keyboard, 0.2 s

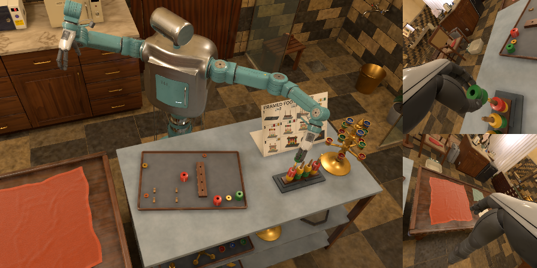R -526 966 1266, 0 100 0, -35 0 -94, 96, tips 15 -12 123, 21 106 124, 4 106 125. L 560 1245 993, 0 100 0, 37 0 93, 31, tips 15 -23 124, 25 -69 125, 6 -69 125. Base. Camera 2281, 5 75 66, 100 -7 0

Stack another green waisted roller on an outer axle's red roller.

L> a1 f19 s1 x15
